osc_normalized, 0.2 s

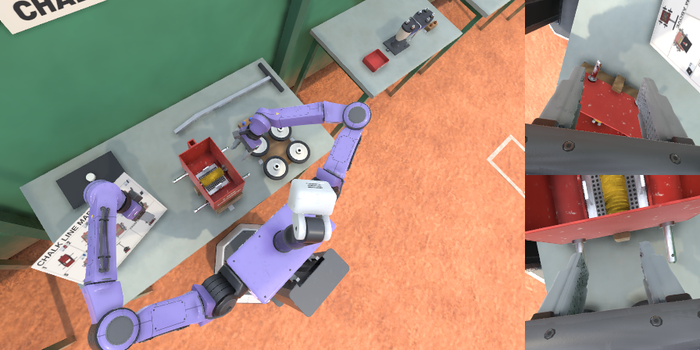R 427 -176 233, 5 47 -88, 99 -10 0, 54. L 441 260 345, -20 -18 -96, 96 15 -23, 55. Base. Camera 128 198 1321, 13 -33 -93, -68 -71 15

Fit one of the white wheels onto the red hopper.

[0.039, -0.268, -0.135, 0.055, -0.012, -0.095, -0.16, 0.002, -0.291, 0.010, -0.028, -0.080, -0.081, -0.18, 0.000, 0.000, 0.000]
